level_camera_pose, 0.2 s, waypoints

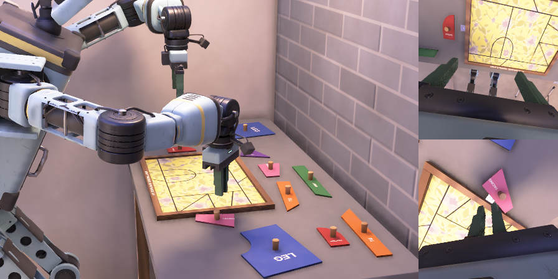R 27 618 1403, 1 100 3, -48 3 -88, 13. L -95 442 1731, 0 100 0, 15 0 -99, 110. Base. Camera 696, 0 33 95, 100 0 0
R507655601501600503452503412013 L476611683500600500515500401110 B500500500

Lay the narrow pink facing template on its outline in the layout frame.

R505655596504599511480512403034 L476611682500600500515500401110
